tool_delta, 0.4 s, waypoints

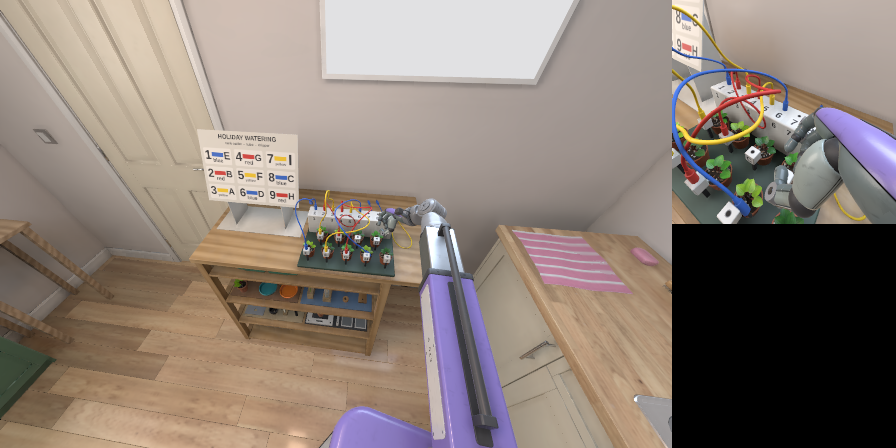R 167 619 641, -52 85 -8, -12 2 99, 7, tips 17 29 104, 18 65 105, 7 36 86, -8 32 78, -18 33 70. Base. Head 18 43. Camera 1686, 0 68 74, 100 0 0

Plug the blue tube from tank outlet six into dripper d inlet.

R517465565497496500501t500500500i500500500m500500500r500500500l500500500 B500500500
